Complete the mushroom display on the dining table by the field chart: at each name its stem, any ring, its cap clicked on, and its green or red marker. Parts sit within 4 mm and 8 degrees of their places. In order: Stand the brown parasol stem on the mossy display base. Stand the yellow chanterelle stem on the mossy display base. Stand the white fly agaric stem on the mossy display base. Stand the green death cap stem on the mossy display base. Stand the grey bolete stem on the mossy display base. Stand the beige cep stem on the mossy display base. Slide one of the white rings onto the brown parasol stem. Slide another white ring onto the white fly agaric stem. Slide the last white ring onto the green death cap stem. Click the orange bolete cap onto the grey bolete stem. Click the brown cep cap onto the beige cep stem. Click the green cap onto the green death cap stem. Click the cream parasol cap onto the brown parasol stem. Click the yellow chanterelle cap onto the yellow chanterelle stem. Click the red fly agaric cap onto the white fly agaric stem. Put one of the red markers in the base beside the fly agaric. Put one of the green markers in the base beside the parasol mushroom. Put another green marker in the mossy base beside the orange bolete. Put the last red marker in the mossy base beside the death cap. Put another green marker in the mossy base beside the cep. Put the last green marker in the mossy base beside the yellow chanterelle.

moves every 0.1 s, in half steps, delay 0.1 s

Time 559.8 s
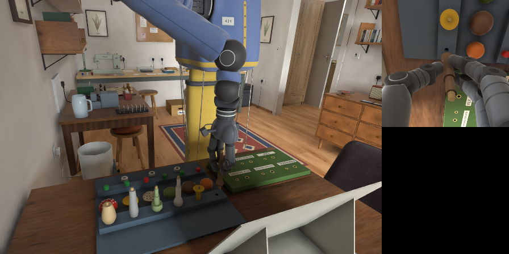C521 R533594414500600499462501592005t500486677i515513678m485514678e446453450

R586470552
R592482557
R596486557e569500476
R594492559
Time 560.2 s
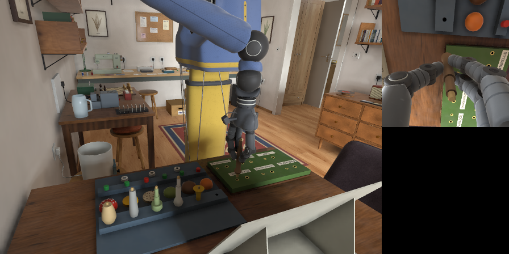C521 R552590425500600499462501592005t500486677i515513678m485514678e459452445

R596494559502500500500
R592498559
R594496557e582510484
R596498557e590508483
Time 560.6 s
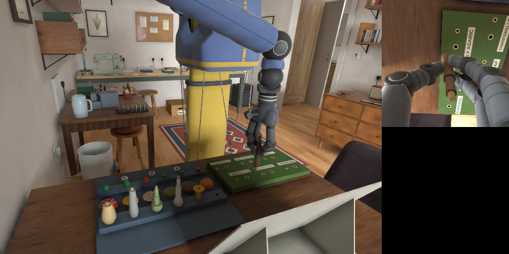C521 R573589438500600500462500592005t500486677i515513678m485514678e476454441

R598498559
R594498559
R594500557
R594506557e596518499
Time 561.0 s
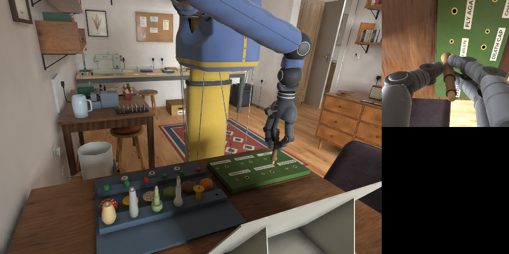C521 R593590450500600500462500592005t500486677i515513678m485514678e497457439

R594510557e596518501
R590520555e590524505
R580530552
R559532536
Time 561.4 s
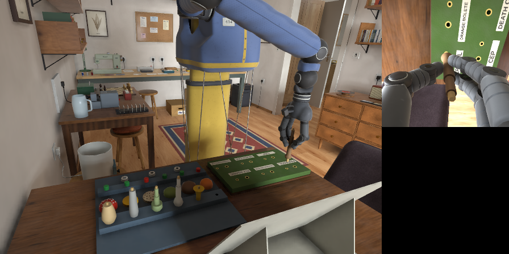C521 R613594461500600500462500592005t500486677i515513678m485514678e517462440

R535540523
R514532512
R504520506
R500508502
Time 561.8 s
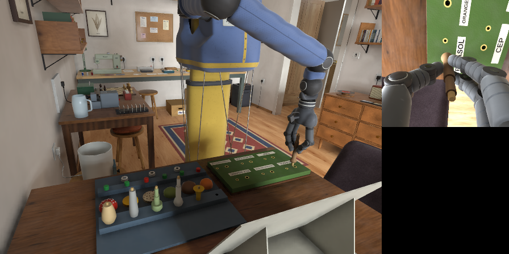C521 R617602464500600500462500592005t500486677i515513678m485514678e523467442

hold
hold
hold
hold
R500498502
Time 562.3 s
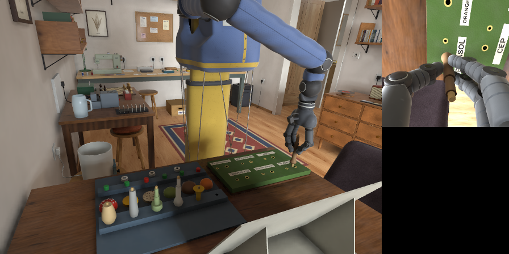C521 R617602464500600500462500592005t500487677i515513678m485514678e523468442

R500500502
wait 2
R506496502
R514494502
R516494502
R512494502
